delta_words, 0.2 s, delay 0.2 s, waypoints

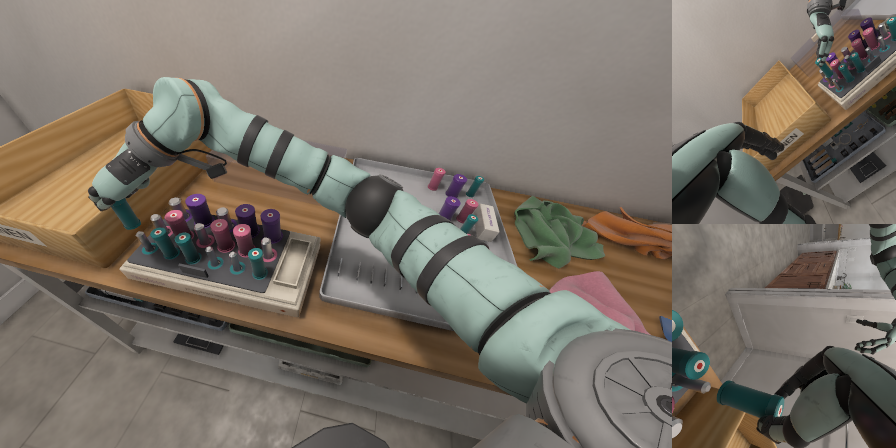R -322 312 311, -62 73 29, -43 0 -90, 12, tips 14 21 104, 12 54 106, 5 37 56. L -537 204 24, 0 100 0, -6 0 -100, 81, tips 13 10 103, 18 -89 104, 3 -90 105. Base. Head -27 37. Camera 1298, 7 73 68, 100 -10 0

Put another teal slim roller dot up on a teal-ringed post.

R down 25 close 12t501505499i500493499m500500499 L right 1 B500500500 E504500
